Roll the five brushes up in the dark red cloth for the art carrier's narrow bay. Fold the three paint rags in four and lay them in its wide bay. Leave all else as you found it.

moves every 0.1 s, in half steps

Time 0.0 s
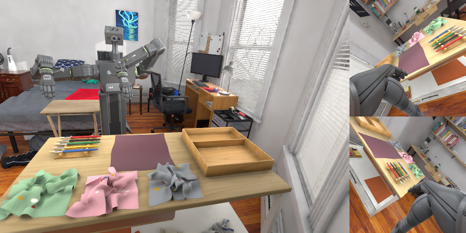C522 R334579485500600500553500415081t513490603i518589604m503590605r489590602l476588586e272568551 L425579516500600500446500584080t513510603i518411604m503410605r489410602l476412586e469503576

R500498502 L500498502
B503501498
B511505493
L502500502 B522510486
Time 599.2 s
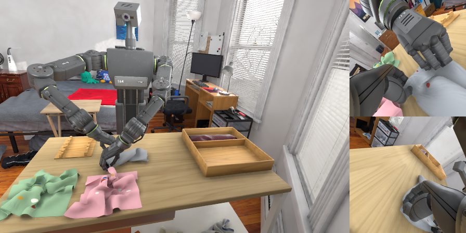C522 R433622422500600500597500526000t513538599i517547603m504552603r489551602l476553592e353544445 L443622398500600500597500526000t514460599i517448604m503449603r489448602l477447592e488553468

R500502502t501506499i500495499m500497500r500497500 Lt500497499i501509498m500503500r500505500l500504500
R500504502t500500501i500497500m500499501r500497500l501497500 Lt499501501i501506499m500502500r500504500l500503500
Rt500497502i500497500r500496500l500497500 Lt499503502i500504499m500501500
Rt500496502i500498500l500497500 Lt498505503i500503500m500500501l500502500
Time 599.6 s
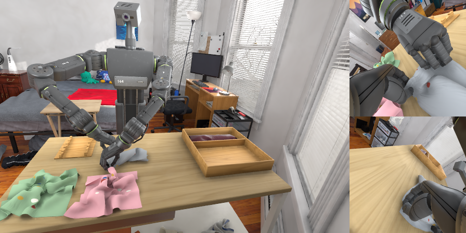C522 R433622422500600500597500526001t513535601i517547604m504551604r489549603l477549592e353544445 L443622398500600500597500526001t514464601i518449604m503450604r489452602l477450592e487553468

Rt500496502i500499500m500500501 Lt499505502i500502500
Rt500496501r500497499l500498500 Lt499504502r500501500
Rt500496501i500501500 Lt499503501r500502500l500501500
Ri500501501 Lt499503501i500500501
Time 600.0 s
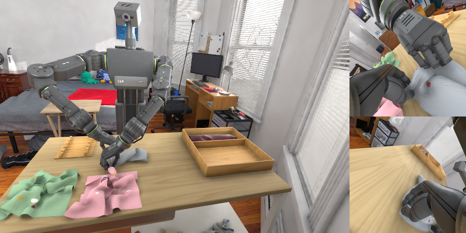C522 R433622422500600500597500526005t513530603i517547604m504550604r489546602l477547592e353544445 L443622398500600500597500526006t513469604i518450605m503450604r489454602l477452592e487553468

Rt500497501i500502501 Ll500501500
hold
Rt500498501m500501501 Ll500501500
hold
Rt500498501
R500502500
hold
R500504500 L503502504
Rm500501501
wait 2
Rt501507498i500497499m500499500 Lt501493498i500504499m500502500r500501500
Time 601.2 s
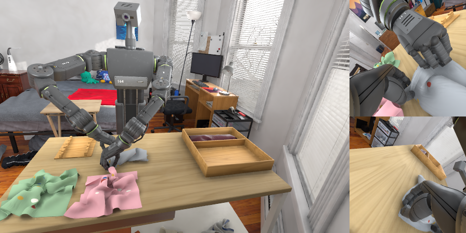C522 R433622422500600500597500526007t512529604i517547605m504550604r489546602l477547592e353544445 L443621398500600500597500526007t513470604i518450605m503450605r489454602l477453592e487553468

Rt503520492i500490496m500495499 L501500504t502480492i499511496m501506498
R500502502t505532482i499483492m500491497 Lt504468482i499518491m501509496
Rt505532480i499482491m500491497r501498500l500499500 Lt505467479i499520490m501510495l500501500
Rm500491496
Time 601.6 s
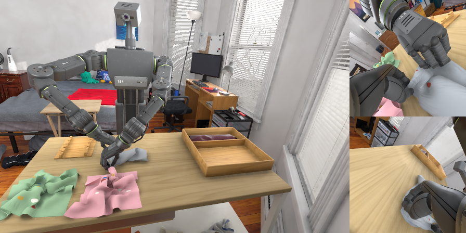C522 R433622422500600500597500526000t512542599i518541602m503549604r489545602l477547592e353544445 L443621398500600500597500526000t514464602i517452605m504452604r489455602l477454592e488553468

Rt505523484m501490496r500498500l500498500 Lm500510496r500501500
Rt506523485i499485493m502489496r500497500l500498500 Li499521490r500502500l500501500
Lt505468478i499522489m500511495l500502500
R500502502t506523484i499485492m501488495l500498499
Rt506524484i499484491m501487495r500497499 Lr501501500
Rl500498500 Lm501511495
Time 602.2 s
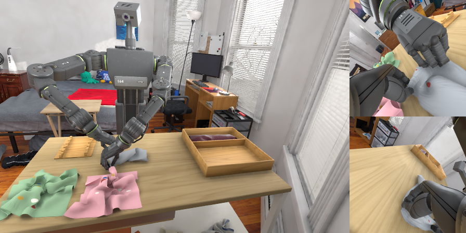C522 R433621422500600500597500526000t511543599i517539603m502549605r489544603l477543591e353544445 L443621398500600500597500526000t514464602i517451605m503453604r489457603l477456592e488553468

hold
Rt507524483r501497499 Lr500501499
Li499523489
hold
Lt505467478
Lr500502500l500501500
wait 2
R500498502 L503494504
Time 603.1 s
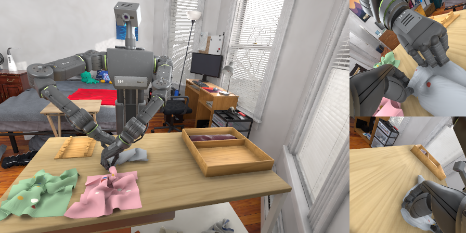C522 R433621422500600500597500526000t511543600i517539603m502549605r489544603l477542592e353544445 L443621398500600500597500526000t514464603i517451605m504453605r489457603l477457592e488553468

R502494502 L503490504m500511495
R503486504m502486494 L503484504
R505478503t507524483r500496499 L503476504
R509468504i499484491l500499500 L505468505498500498500i499524489
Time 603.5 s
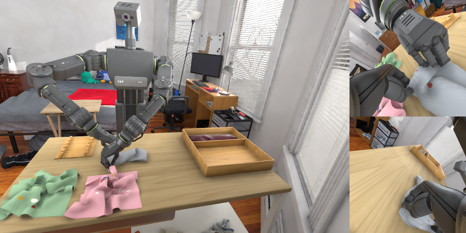C522 R433619422500600500597500526000t511544599i517539603m503549606r489543603l477542592e353543445 L443619398500600500597500526000t514464603i517451605m502454605r489458602l477457592e490552468

R515460505 L507462505t505466478e530484498
R521454506t507525483 L515454505496500499500i499524488m502511494l500501500e542484498
R528448507 L519448505t505466477r500501500e543478500
R532444506 L525442503496500499500t505466477m501512494
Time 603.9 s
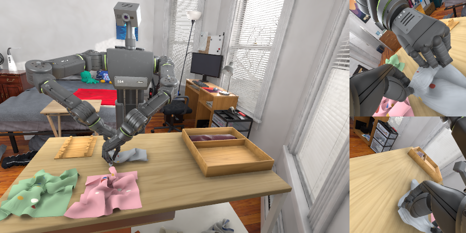C522 R436612423500600500597500525000t511544600i517539603m503550606r489542603l477542592e353540444 L445612398501600498597500526000t515464603i518451606m505454605r489458603l477458592e497549468

R534442506m501485493 L527440503496500499500
R532444506 L525444505496500499500
R530450507t507525482 L523450506496500499500
R523460506i499484491r501497499l500499500 L519460505
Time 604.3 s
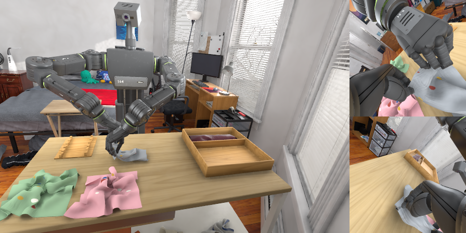C522 R441603423500600500597500525000t510546599i517538603m500548606r489542603l477542592e355535443 L449603398502600496597499526000t514464603i518451606m505454605r489458603l477458592e505543468

R519470505e513480494 L515472503498500500500
R511482504 L509482502
hold
hold
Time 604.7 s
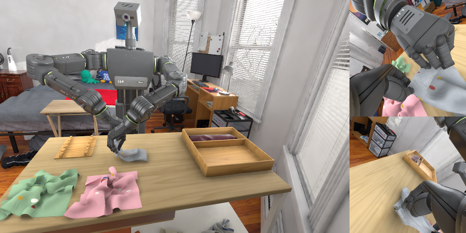C522 R443600424500600500597500526000t510546599i517537602m500548606r489541603l477541592e357533442 L451600398502600495597500526000t514464603i518451606m505454605r489458603l477458592e507541468

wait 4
L500500502
hold
hold
hold
R496500503t507522484i499486492 L498504502
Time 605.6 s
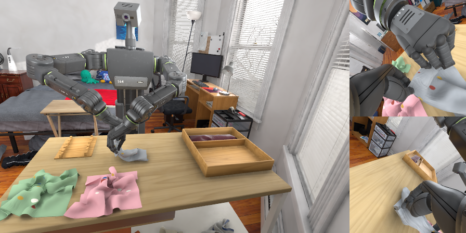C522 R443600424500600500597500526000t510546599i517537602m500548606r489541603l477541592e357533442 L451600398502600495597500525000t515464603i518451606m505454605r489458603l477458592e507541468

R490500500t505510494i500497498m504494496r499506501l497507502 L494508501
R480500500t503482505i501519504m503511500r499521501l497521502 L486518501
R471498497t502463506i502531503m502520499r499530500l499528500 L479526498
R464498494t502459506i502530502m502522499r500521499l502523499 L473534499502500500500
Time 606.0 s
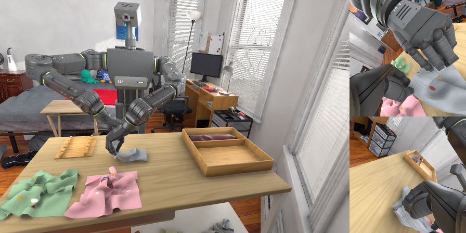C522 R441601423500600500597500526009t511533603i518552606m502558606r488560605l474559594e354533443 L449603398501600495597500526000t514464603i518451606m505454605r489458603l477458592e505543468

R462500493i499521499r502509498l502513498 L471538499
R462502493t500489499i499509499r501505498l502507498 L471536499502500502500
R464502494m500502500r501504499 L473536499502498502500
R469504496 L477534498
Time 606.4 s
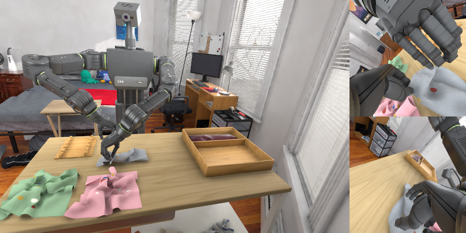C522 R434601422500600500597500526054t513506604i518572605m504573605r489572602l476574592e350534445 L444609397501600497597500526000t514464603i518451606m505454605r489458603l477458592e497547467

R473508495 L480532500502500502500
R475516495 L480530502
R477520494 L482530501502500500500
R479524494 L482530501502500500500
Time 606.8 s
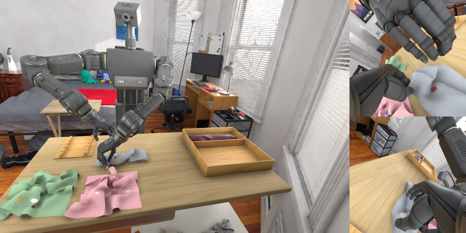C522 R429603420500600500597500526054t512506604i518572605m503573605r490573602l477574592e347535447 L440615397500600498597500526000t514464603i518451606m505454605r489458603l477458592e489551468

R481524495 L486526501502500500500
R485520497 L489520504e410508507
R489514498 L493512507e414502510
L496506511e436500508
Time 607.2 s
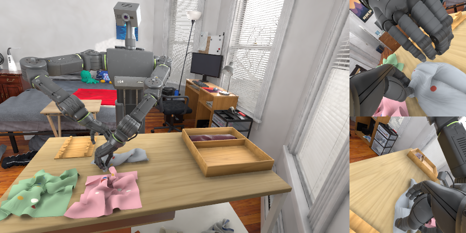C522 R427607419500600500597500526054t512506604i518572605m503573605r490573602l477574592e346537448 L438619396500600500597500525000t514464603i518451606m505454605r489459603l477458592e475552469

R498504502 L500502510500498500500e462500505
L501498508e488500502
Le500500498
L503498506500500500500
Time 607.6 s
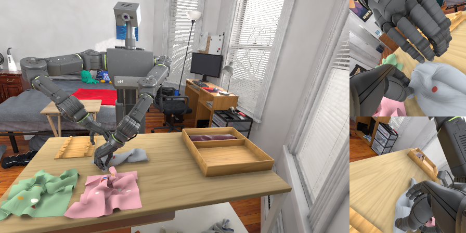C522 R426608419500600500597500526054t512506604i518572605m503573605r490573602l477574592e346537448 L438619396500600500597500526000t514464603i517451606m505454605r489459603l477458592e470552470

hold
hold
hold
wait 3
L503496506
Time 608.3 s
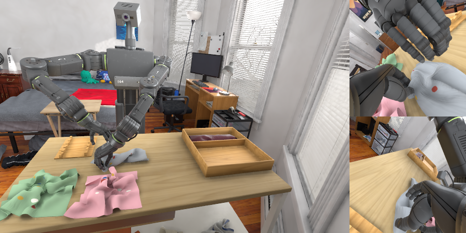C522 R426608419500600500597500526054t512506604i518572605m503573605r490573602l477574592e346537448 L438620396500600500597500526000t514464603i517451606m505454605r489459603l477458592e471552469

hold
hold
hold
R498496500 L505492505e542502494
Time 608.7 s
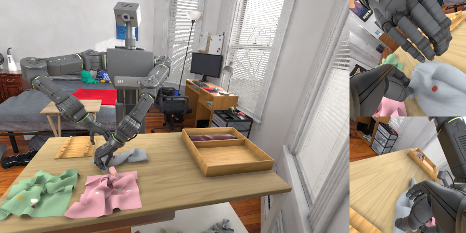C522 R426608419500600500597500526054t512506604i518572605m503573605r490573602l477574592e346537448 L438619396500600500597500526000t514464603i517451606m505454605r489459603l477458592e471552469

R496494501502502500500 L507486507
R491490498504504499500 L512476510500498502500
R487486498504508499500 L515466516499498504500
R481482497506510497500 L519454517499496504500
